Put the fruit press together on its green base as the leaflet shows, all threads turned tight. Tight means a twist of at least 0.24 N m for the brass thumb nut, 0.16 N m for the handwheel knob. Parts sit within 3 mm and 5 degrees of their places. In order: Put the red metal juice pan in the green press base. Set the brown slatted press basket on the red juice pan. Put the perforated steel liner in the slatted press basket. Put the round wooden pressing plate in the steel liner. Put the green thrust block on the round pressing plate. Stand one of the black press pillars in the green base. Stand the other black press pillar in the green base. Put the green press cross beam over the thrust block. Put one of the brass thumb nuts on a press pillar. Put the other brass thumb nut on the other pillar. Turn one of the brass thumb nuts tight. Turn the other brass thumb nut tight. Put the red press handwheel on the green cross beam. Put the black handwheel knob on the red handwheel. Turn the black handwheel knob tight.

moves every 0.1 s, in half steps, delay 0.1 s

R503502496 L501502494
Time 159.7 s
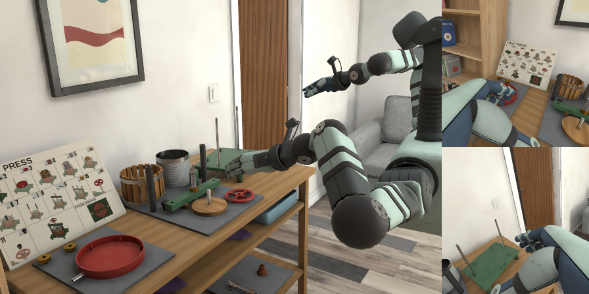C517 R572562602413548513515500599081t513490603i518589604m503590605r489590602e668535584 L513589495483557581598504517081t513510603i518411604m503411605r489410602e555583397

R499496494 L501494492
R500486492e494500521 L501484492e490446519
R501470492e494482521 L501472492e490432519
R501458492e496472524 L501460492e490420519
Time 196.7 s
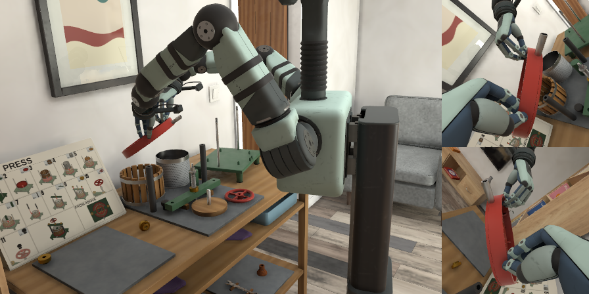C517 R446574575486597479449475418000t513536603i518544606m502543604r490540599e536530606 L442574532492597525531526408000t513462603i518454605m508452605r490457600e497501459

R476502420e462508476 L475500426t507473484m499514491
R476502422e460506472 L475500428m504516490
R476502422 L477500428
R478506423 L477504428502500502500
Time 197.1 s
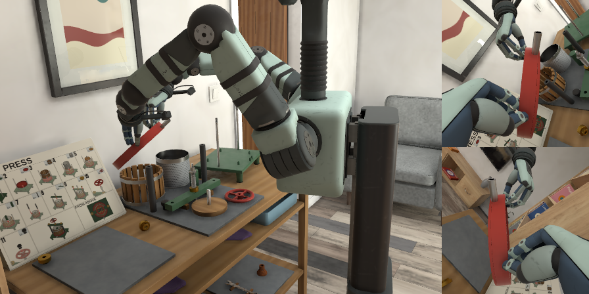C517 R440574559487597479449475418000t513536603i518544606m502542604r490540599e529531601 L436575516492596525530526408000t514463603i518454605m501454603r490457599e496502449

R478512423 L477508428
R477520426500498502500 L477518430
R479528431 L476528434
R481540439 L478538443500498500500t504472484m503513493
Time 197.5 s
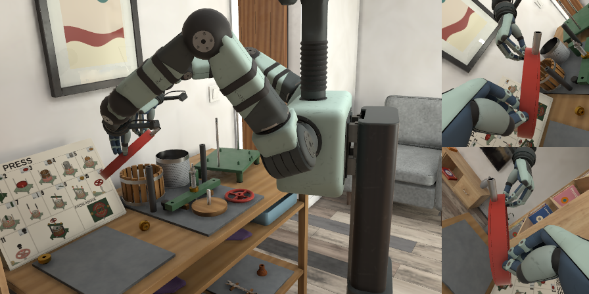C517 R435577543487597479449475418000t513536603i518544606m502542604r490540599e522531595 L431577501492596526530527408000t515463603i518454605m501454603r490457599e493504440

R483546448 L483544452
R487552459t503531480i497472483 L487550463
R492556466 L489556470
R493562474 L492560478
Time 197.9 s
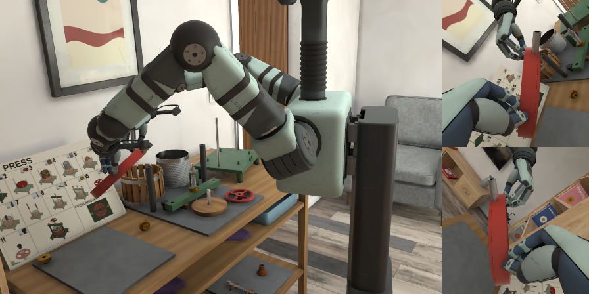C517 R431587532487597479449475418000t513536603i518544606m502542604r490540599e515535589 L426587490492596525531526409000t515463603i518454605m502454603r490457600e488509435

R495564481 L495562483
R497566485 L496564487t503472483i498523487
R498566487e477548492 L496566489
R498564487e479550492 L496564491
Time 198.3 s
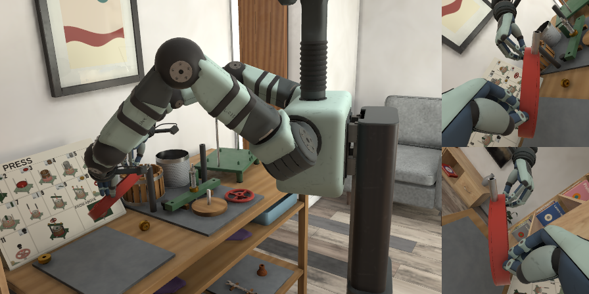C517 R429600528487597479449475418000t512536603i518544606m502542604r490540599e510542587 L424600486492596525530527409000t515463603i518454605m502454604r490457600e481516433

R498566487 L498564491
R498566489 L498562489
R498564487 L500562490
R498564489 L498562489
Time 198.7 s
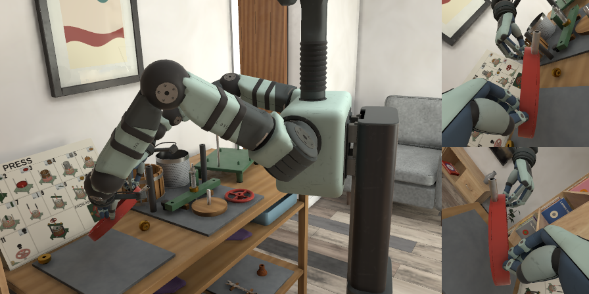C517 R427615526487597479449475418000t512536603i518545606m502542604r490540599e507551585 L423615483492596526530527409000t514463603i518454605m502454604r490457600e474526433

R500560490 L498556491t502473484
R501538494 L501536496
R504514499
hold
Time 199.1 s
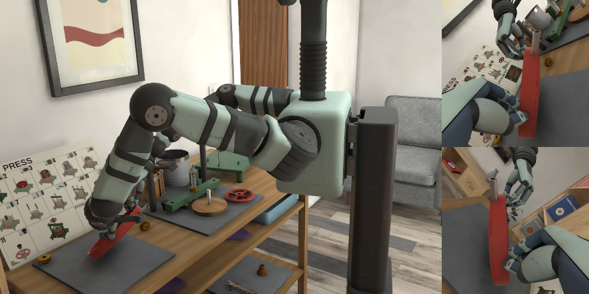C517 R426627523487597479449475418000t512536603i518545606m502542604r490540599e504559582 L421627481492596526530527409000t514463603i518454605m502454604r490457600e468535432

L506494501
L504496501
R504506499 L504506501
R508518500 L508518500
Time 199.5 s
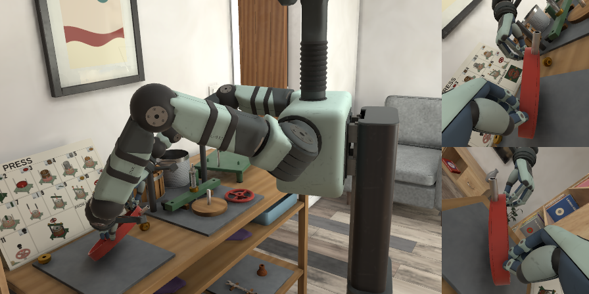C517 R426627524486597479449474418000t512536603i518545606m502543604r490540599e504559582 L422627481492596526530527409000t514463603i518454605m502454604r490457600e468535432

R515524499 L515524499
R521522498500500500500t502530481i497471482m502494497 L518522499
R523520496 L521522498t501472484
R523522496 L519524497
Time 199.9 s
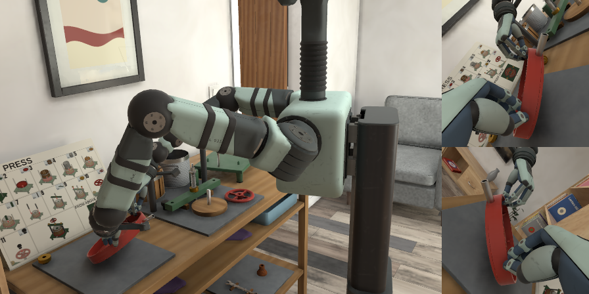C517 R427631523486597479449475418000t512537603i518544606m502543605r490540599e504561583 L423631481492596526530527409000t514463603i518454605m502454603r490457600e467538432

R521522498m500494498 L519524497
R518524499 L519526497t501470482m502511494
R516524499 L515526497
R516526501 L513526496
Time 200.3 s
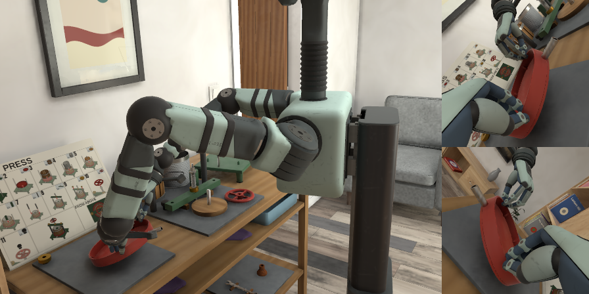C517 R432636522485597479449474418000t512536603i518544606m503544604r490540599e505563584 L427637481491596526530528409000t514465604i518455604m502455602r490457600e466541432

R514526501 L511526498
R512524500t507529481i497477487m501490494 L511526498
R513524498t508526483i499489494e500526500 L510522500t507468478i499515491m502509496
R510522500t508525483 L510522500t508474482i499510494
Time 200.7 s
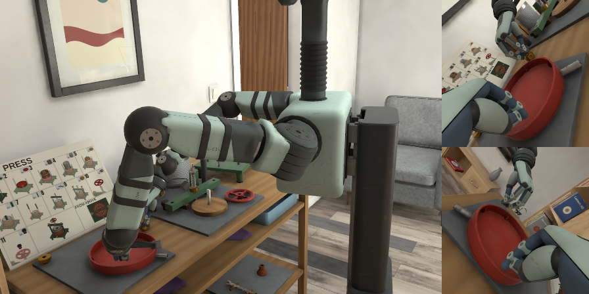C517 R434642522486597479449475418000t510544600i517532600m502545606r490540599e505566585 L429643480492596526530528409000t510457600i517464601m502456602r490457600e464546432

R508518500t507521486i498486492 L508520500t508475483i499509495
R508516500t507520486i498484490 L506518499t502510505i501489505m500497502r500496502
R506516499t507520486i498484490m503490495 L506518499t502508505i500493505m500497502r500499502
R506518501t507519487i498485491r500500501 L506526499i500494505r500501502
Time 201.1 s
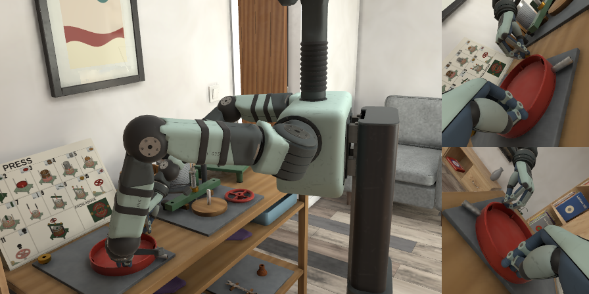C517 R435647522486597478449474418000t510549598i517535603m501542604r490539599e505570585 L430647480491596527530528409000t511455600i517464601m503453604r490456600e463550432

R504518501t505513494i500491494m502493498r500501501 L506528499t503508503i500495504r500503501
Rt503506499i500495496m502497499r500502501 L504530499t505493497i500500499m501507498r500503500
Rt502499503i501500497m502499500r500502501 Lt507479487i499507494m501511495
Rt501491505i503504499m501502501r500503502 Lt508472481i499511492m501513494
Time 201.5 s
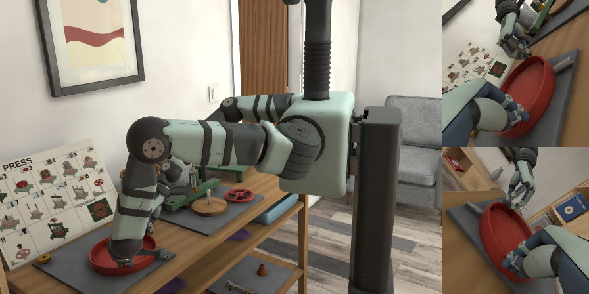C517 R436647522485596478450474418000t510548599i516535602m502540603r490540600e505571585 L430647480490595528530530409000t509456601i517465602m503451605r490456602e463551431

Rt501495503i502499499m501499500r500502501
Rt500490504i501501501m500502501r499505501 Lt506481488i499504498m501508496r500497502
Rt500478506i500512504m500510501r500508500 Lt503504500i501488504m501497499r499488503
Rt500473505i501521503m500514501r500516501 Lt503524504i501474506m500488500r499486502
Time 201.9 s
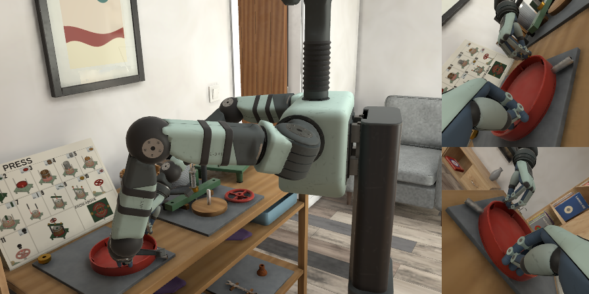C517 R436648522485596478449473418000t512550600i519538602m503542604r490543602e505571585 L430647481489596527529529409000t510454601i517467600m503452605r490458600e463551432

Rt500467506m499520502r500513500 Lt502528504i501472506m500488500r499483502
Rt500464506i501518502m500521503r500511501 Lt502530505i500470506r500485502
Rt500469507i501517504m500517504r500512502 L503522496497500495500t503535507i500465507m500496500r501492500
Rt500487501i501515503m500516504r500513501 Lt504539507i501460508
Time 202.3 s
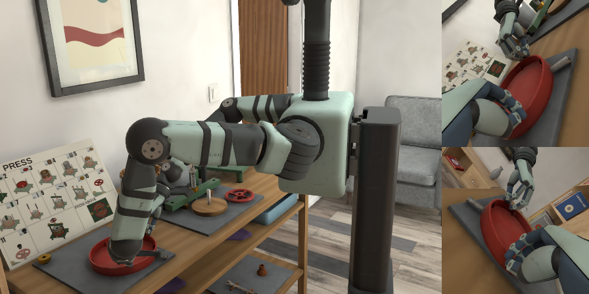C517 R436648523485597479449474418000t512540601i519547602m503547601r490552600e505571585 L430648481490596527530529409000t510455597i517464597m503441605r489443602e463551432

Rt500498500i499514503m501515504r500511501 Lt505543506i501455507r500499500
Ri498511502m501511502r500505500 L504524489t507541504i501491501
Ri498501500m500501500r500498500 Lt504521500i501509501
Ri499497499m500496499r500495500 Lt504515501i500515501
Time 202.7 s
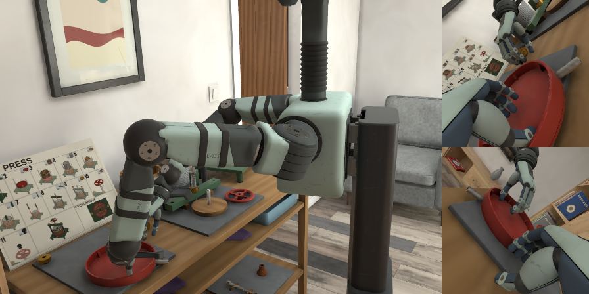C517 R435650522486597478449474418036t512517605i518565606m504566606r490567602e505572584 L430650481492596526530528409043t514486603i518423605m503438605r489438602e463552432

Ri500496499 Lt503512500
Lt501510500
Lt500509500
Lt500507501
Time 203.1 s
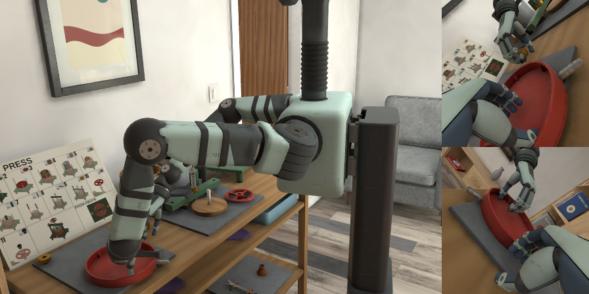C517 R436649522486597478449474418033t512517605i517562605m504563605r490562602e505572584 L430649481491596526530527409039t515490604i518437606m503438605r489438602e463551432

R502500498 Lt499506501
Lt499506501
Lt498505500
L505512497t498505500
